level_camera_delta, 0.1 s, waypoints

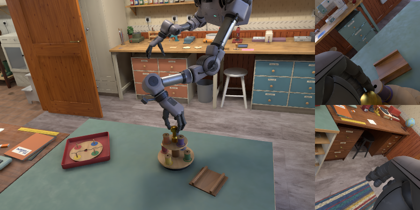R -53 488 1769, 0 100 0, -97 0 -22, 96, tips 15 -12 123, 26 105 124, 5 106 125, -16 106 122, -40 102 103. L 21 582 916, 0 100 0, -85 0 53, 28, tips 15 -23 124, 22 -67 125, 5 -66 126, -11 -40 66, -27 -38 60. Base. Camera 763, -4 45 89, 100 9 0

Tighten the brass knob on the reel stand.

R500500500 L500500499500516500483t501484497i500504499m500504498r500500497l500500497 B500500500
